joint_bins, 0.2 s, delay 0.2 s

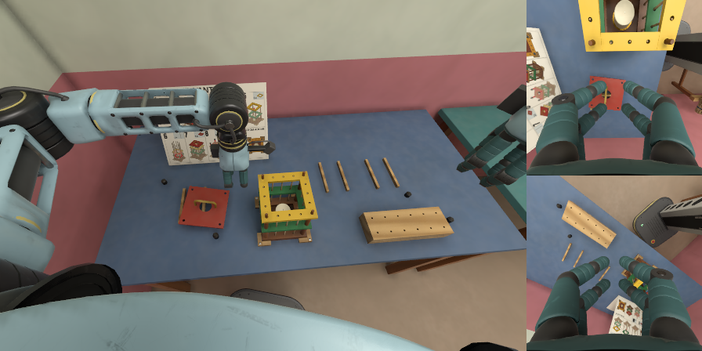R joints 139 74 -118 118 -70 101 84, 383 -309 436, 0 0 -100, -76 64 0, 12, tips 19 -14 131, 19 14 132, -19 14 131, -19 -14 131. L joints 84 44 -92 116 -97 88 -94, 407 130 254, -1 3 -100, -97 -23 0, 21, tips 19 19 131, 19 -18 131, -19 -19 131, -19 19 131. Torso joints 813. Base. Camera 123 11 720, 54 10 -84, 17 -98 0

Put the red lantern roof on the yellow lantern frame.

128 128 128 128 128 128 128 28 128 128 128 128 128 128 128 128 128 128 128 128 118 139 118 122 113 116 109 51 128 127 128 128 128 128 128 128 128 128 127 128 128 128 128 128
